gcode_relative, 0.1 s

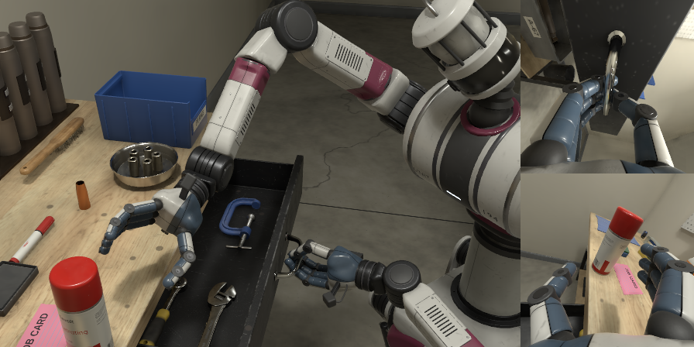R 866 -117 260, 83 54 -14, 53 -70 48, 96, tips 0 -57 145, 23 56 147, 0 56 147, -23 56 147. L 516 -176 50, 45 -88 -14, 10 -11 99, 0, tips 0 5 143, 23 5 141, 0 -7 146, -23 -7 147. Camera 1076 556 861, -45 -70 -55, -84 54 0

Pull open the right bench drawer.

T1 G91 G1 X4.2 Y-0.2 Z1.5 A2.7 B2.6 C-1.0 S95.8
T2 G91 G1 X-14.4 Y14.8 Z0.0
